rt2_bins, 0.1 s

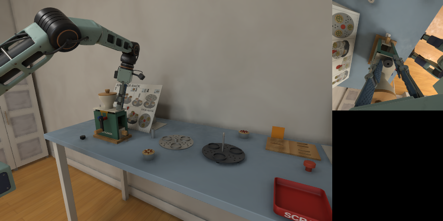R 572 -91 190, -13 22 -97, -85 -53 0, 34. Base. Camera -80 -693 373, 86 45 -25, 46 -89 -2

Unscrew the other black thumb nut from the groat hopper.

0 127 128 128 128 128 83 181 128 128 128
